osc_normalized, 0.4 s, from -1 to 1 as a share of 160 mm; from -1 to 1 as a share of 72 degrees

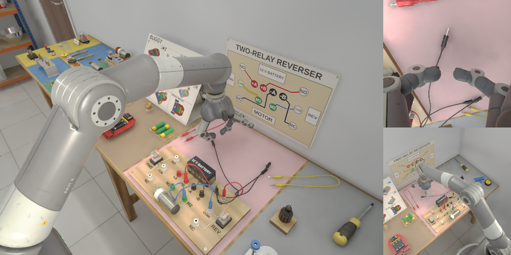R 745 24 926, 8 -3 -100, 93 -34 9, 19, tips 0 -22 158, 30 123 158, 0 20 160, -30 124 157. Base. Camera 212 -388 1553, 52 54 -66, 70 -72 -3

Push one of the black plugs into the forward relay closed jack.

[0.030, 0.114, -0.086, -0.001, -0.010, -0.167, 0.75, 0.000, 0.000, 0.000, 0.000, 0.000, 0.000, 0.000, 0.000, 0.000, 0.000, 0.000, 0.000, 0.000, 0.000, 0.000]
